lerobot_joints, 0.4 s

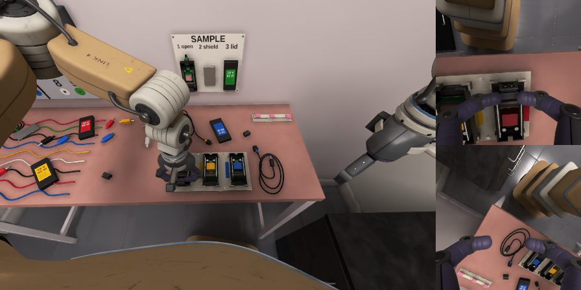R joints 134 35 -111 131 -71 30 55, 291 -233 207, 0 0 -100, -64 77 0, 42, tips 0 -30 131, 0 29 131. L joints 101 13 -114 119 -70 1 113, 290 156 35, -3 6 -100, -18 98 7, 19, tips 0 19 130, 0 -17 130. Torso joints 604. Base. Head 9 54. Camera 89 11 526, 58 9 -81, 16 -99 0
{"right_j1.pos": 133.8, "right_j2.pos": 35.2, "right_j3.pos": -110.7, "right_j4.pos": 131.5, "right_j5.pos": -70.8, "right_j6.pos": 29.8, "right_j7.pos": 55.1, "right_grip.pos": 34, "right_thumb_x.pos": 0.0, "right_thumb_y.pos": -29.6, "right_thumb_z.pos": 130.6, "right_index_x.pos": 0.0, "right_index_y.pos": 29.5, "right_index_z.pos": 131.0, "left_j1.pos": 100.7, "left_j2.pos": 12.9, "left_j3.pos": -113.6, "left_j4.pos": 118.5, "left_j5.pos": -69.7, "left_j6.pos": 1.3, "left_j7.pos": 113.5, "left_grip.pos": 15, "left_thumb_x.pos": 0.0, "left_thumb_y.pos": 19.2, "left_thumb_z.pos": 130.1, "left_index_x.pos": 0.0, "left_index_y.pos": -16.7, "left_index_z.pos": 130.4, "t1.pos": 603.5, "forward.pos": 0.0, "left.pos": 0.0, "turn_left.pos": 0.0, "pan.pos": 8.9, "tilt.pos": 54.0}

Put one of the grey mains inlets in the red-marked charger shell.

{"right_j1.pos": 133.8, "right_j2.pos": 35.2, "right_j3.pos": -110.7, "right_j4.pos": 131.5, "right_j5.pos": -70.8, "right_j6.pos": 29.8, "right_j7.pos": 55.2, "right_grip.pos": 34, "right_thumb_x.pos": 0.0, "right_thumb_y.pos": -29.5, "right_thumb_z.pos": 130.6, "right_index_x.pos": 0.0, "right_index_y.pos": 29.3, "right_index_z.pos": 131.0, "left_j1.pos": 100.1, "left_j2.pos": 11.7, "left_j3.pos": -114.0, "left_j4.pos": 116.9, "left_j5.pos": -70.2, "left_j6.pos": 2.0, "left_j7.pos": 113.1, "left_grip.pos": 3, "left_thumb_x.pos": 0.0, "left_thumb_y.pos": 13.3, "left_thumb_z.pos": 127.1, "left_index_x.pos": 0.0, "left_index_y.pos": -8.8, "left_index_z.pos": 127.1, "t1.pos": 603.5, "forward.pos": 0.0, "left.pos": 0.0, "turn_left.pos": 0.0, "pan.pos": 8.9, "tilt.pos": 54.0}
